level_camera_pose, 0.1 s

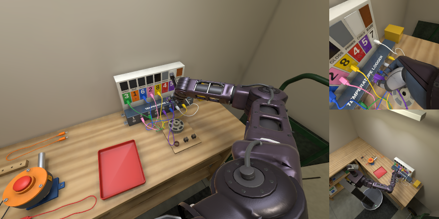R 36 483 546, -64 73 25, 71 43 55, 3, tips 15 28 105, 13 49 105, 6 38 53, -8 36 47, -19 35 42. Base. Head -37 46. Camera 636, 1 71 70, 100 -1 0
R509621387436573525571543555003t500500500i500500500m500500500r500500500l500500500 B500500500 E500500

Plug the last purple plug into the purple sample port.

R516621399438571531576547545000t500510497i502490497m500500501r500500501
